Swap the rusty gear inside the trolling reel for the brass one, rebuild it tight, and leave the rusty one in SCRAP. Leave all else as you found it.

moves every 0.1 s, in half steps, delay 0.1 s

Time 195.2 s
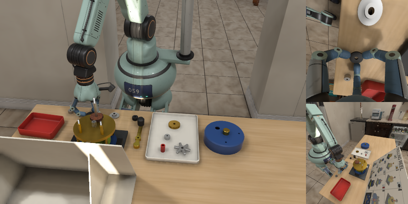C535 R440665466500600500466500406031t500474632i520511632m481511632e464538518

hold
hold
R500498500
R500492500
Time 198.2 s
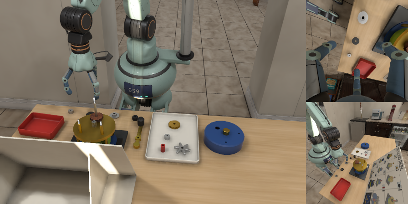C535 R440632464500600500473500404102t500437647i549528647m451528647e471528534

R510424473500492500500t500509500i490494500m510494500
R514430464500492500500t500509500i490494500m510494500
R517438459500494500500t500508500i489494500m510494500
R521448450500494500500t500509500i495497500m505498500
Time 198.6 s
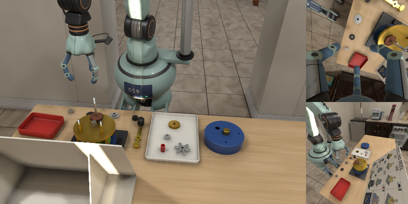C535 R443615458500600500478500402076t500448647i538522647m462521647e473527536

R524458443500492500500t500512500i495497500m505497500
R527472437500492500500t500512500
R530484432500494500500t500501499i496498499m504498499
R531494429500494500500t500504499i492496498m508495498
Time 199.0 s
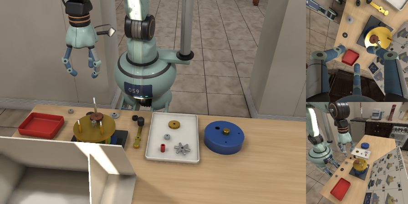C535 R448606446500600500484500401057t500461647i531518647m469518647e472530529

R530504434500492500500i497499499m502499499
R523514448500492498500t500507500i495497499m505497499
R514522464t500503501i504502501m497502501
R508540480498498500500m497502501
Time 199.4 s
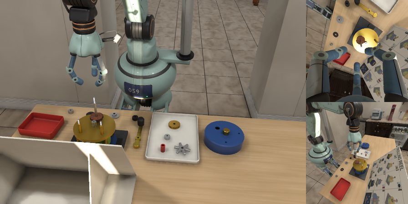C535 R454606433500600501489501401047t500465646i526515646m474515646e472537517

R503564493498498500500
R500578502
R498582502
R498580500
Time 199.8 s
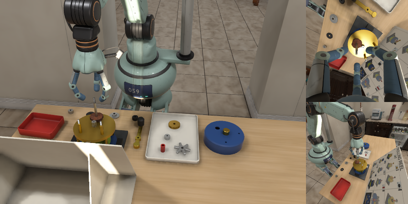C535 R455619430500600500490500400051t500466647i529517647m471517646e471540514

R500576500
R500560500
R500538500
R500520502
